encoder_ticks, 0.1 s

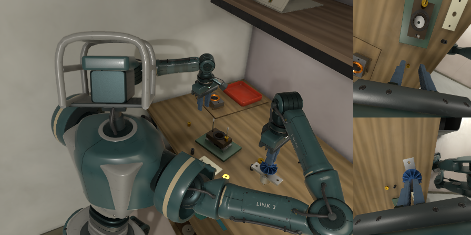R joints 130 76 -103 121 -68 107 -33, 330 -330 270, 0 0 -100, -98 18 0, 7. L joints 93 14 -85 66 90 -97 -48, 554 61 167, 0 0 -100, -98 18 0, 32. Torso joints 369. Base. Camera -349 -486 930, 62 48 -62, 61 -79 1
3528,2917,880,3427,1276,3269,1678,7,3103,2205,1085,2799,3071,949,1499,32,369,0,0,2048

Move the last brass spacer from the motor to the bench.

3523,2921,880,3433,1271,3265,1679,0,3102,2124,1076,2761,3072,962,1543,32,375,0,0,2048
